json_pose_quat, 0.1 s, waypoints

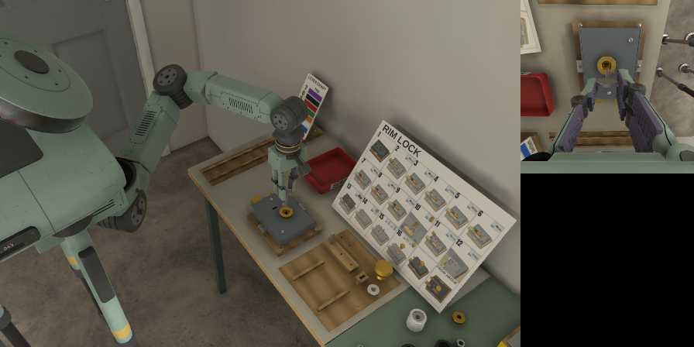R 620 -172 149, -3 -1 -100, -99 11 2, 26. Base. Camera 21 -814 1106, 43 55 -72, 77 -63 -1
{"arm": {"position": [0.620, -0.172, 0.149], "rotation": [0.015, 0.668, -0.744, -0.003], "gripper": 0.026}, "base": [0.000, 0.000, 0.000]}

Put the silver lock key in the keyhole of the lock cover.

{"arm": {"position": [0.615, -0.137, 0.127], "rotation": [0.017, 0.668, -0.744, -0.008], "gripper": 0.020}}
